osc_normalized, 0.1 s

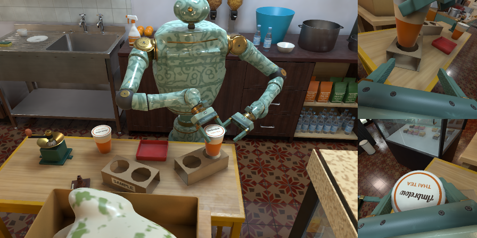R 484 24 190, 70 42 -58, 52 -86 0, 93. L 381 124 106, 35 -87 -36, -93 -37 1, 98. Base. Camera 1397 -312 936, -81 15 -57, 18 98 0

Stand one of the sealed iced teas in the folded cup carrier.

[-0.003, -0.007, -0.078, 0.000, 0.000, 0.000, -0.59, 0.000, 0.000, 0.000, 0.000, 0.000, 0.000, -0.79, 0.000, 0.000, 0.000]
